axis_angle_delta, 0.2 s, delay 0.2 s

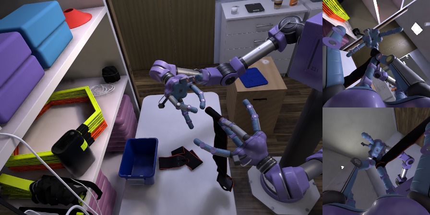R 707 -173 537, 0 99 -13, -100 -1 -8, 14, tips 0 -17 179, 146 0 157, 0 17 179, -145 0 158. L 688 -60 533, 0 -99 17, 24 16 96, 0, tips 0 10 182, 115 0 177, -1 -8 183, -116 0 177. Camera 1078 303 1140, -30 -66 -69, -83 54 -15

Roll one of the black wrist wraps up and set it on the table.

right position: 0.0 0.0 0.0; gripper: 1.4; thumb: 0.0 -0.1 0.0; index: 0.0 0.0 0.0; middle: 0.0 0.0 0.0; ring: -0.1 0.0 -0.1
left position: 0.0 0.0 0.0; thumb: 0.0 -1.4 -0.8; index: 0.1 0.0 0.0; middle: 0.1 2.0 -1.1; ring: 0.0 0.0 0.0
